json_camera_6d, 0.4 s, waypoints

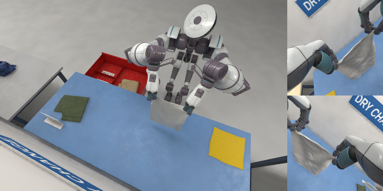R 58 1 839, 2 54 84, -23 82 -52, 0, tips 22 51 152, 31 69 154, 7 69 153. L 257 71 793, 1 54 84, 55 -71 44, 0, tips 22 -51 151, 29 -70 154, 6 -68 152. Base. Camera 2011, -2 -54 -84
{"right": {"position": [0.058, 0.001, 0.839], "rotation": [0.973, 0.185, -0.138, -0.231, 0.820, -0.524], "gripper": 0.000, "thumb": [0.022, 0.051, 0.152], "index": [0.031, 0.069, 0.154], "middle": [0.007, 0.069, 0.153]}, "left": {"position": [0.257, 0.071, 0.793], "rotation": [-0.833, -0.458, 0.309, 0.553, -0.706, 0.443], "gripper": 0.000, "thumb": [0.022, -0.051, 0.151], "index": [0.029, -0.070, 0.154], "middle": [0.006, -0.068, 0.152]}, "base": [0.000, 0.000, 0.000]}

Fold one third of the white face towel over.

{"right": {"position": [0.058, 0.001, 0.839], "rotation": [0.973, 0.186, -0.138, -0.231, 0.820, -0.523], "gripper": 0.000, "thumb": [0.025, 0.073, 0.143], "index": [0.030, 0.052, 0.147], "middle": [0.006, 0.062, 0.151]}, "left": {"position": [0.257, 0.071, 0.793], "rotation": [-0.833, -0.459, 0.308, 0.553, -0.706, 0.443], "gripper": 0.000, "thumb": [0.024, -0.070, 0.143], "index": [0.029, -0.056, 0.148], "middle": [0.006, -0.064, 0.150]}, "base": [0.060, 0.065, 0.000]}
